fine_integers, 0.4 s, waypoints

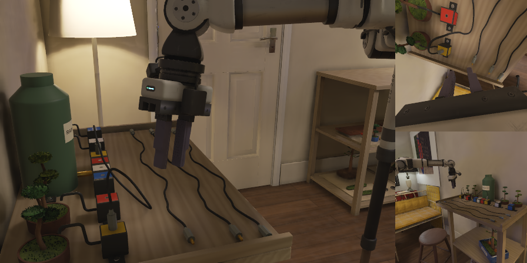R 733 403 144, 12 19 -97, -63 -74 -22, 28. Base. Camera 669 924 361, 4 -95 -31, -100 -4 0
73301,40269,14397,-27396,10053,-739,2824,0,0,0

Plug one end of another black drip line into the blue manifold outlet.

72284,38342,9846,-24667,12631,4194,2824,-2,6,0
